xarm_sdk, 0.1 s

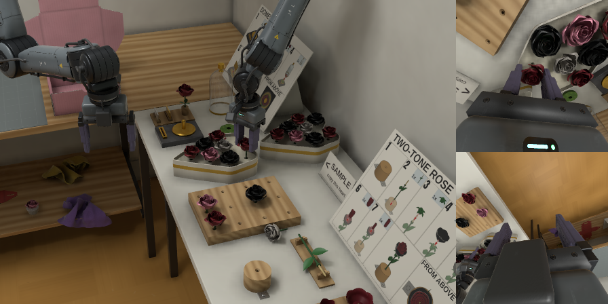R 388 55 261, 0 0 -100, 0 -100 0, 94. L 157 401 97, 0 1 -100, -71 -71 -1, 41. Base. Camera 1568 247 1048, -82 6 -57, 7 100 1
right.set_servo_cartesian([388.1, 54.6, 260.7, 180.0, 0.0, 0.0])
right.set_gripper_position(850)
left.set_servo_cartesian([156.9, 401.4, 97.4, -179.7, 0.6, -45.0])
left.set_gripper_position(368)
base.move(0.0, 0.0, 0.0)

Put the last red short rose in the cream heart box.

left.set_servo_cartesian([156.7, 400.9, 79.3, -179.7, 0.5, -45.0])
left.set_gripper_position(280)
base.move(-0.2, -0.3, 0.0)
